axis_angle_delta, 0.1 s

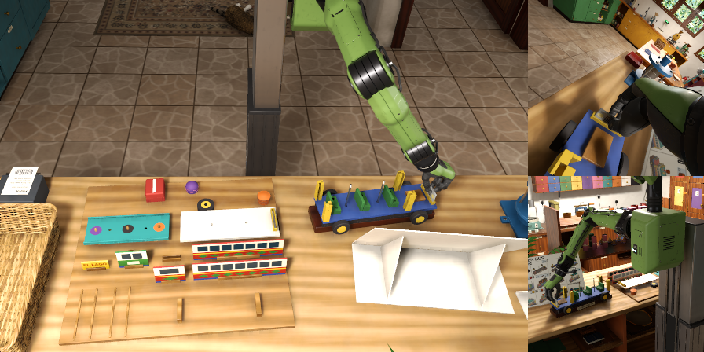R 376 -474 99, 1 1 -100, 98 19 1, 1, tips 15 38 124, 24 54 125, 6 54 125, -10 43 56. Base. Camera -208 -1474 1172, 5 70 -72, 100 -3 4

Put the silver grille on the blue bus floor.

position: 0.0 0.0 0.0; gripper: 0.5; thumb: 0.0 -0.3 0.0; index: 0.0 0.3 0.0; middle: 0.0 0.3 0.0; ring: 0.0 0.0 0.0
